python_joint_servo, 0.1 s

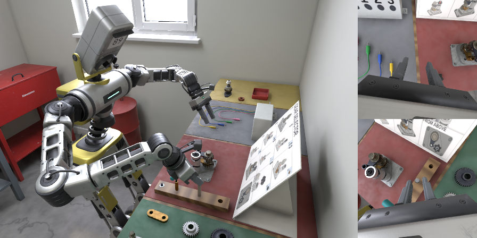R joints 71 49 -65 99 -100 68 -2, 541 -160 106, 38 42 -82, 74 -67 0, 26. L joints 56 65 -51 126 -119 79 42, 458 243 105, 53 -12 -84, -21 -98 0, 46. Torso joints 410. Camera 744 -725 680, -36 79 -50, 91 40 -3
right.servo_j([1.236, 0.856, -1.126, 1.720, -1.738, 1.179, -0.040])
right.gripper.move(0.026)
left.servo_j([0.983, 1.143, -0.897, 2.200, -2.069, 1.378, 0.738])
left.gripper.move(0.046)
torso.move(0.410)

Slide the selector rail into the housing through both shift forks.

right.servo_j([1.225, 0.840, -1.134, 1.703, -1.754, 1.164, -0.043])
